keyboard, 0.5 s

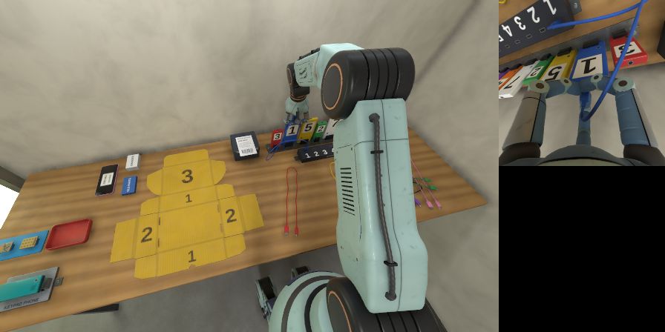R 203 567 646, 16 97 20, -81 1 59, 2, tips 0 -6 131, 9 -2 131, -6 10 131. Base. Camera 1509, 0 82 58, 100 0 0

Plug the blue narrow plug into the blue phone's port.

> d3 w1 x2 thumb 0 -4 4 index 3 2 4 middle -3 2 4
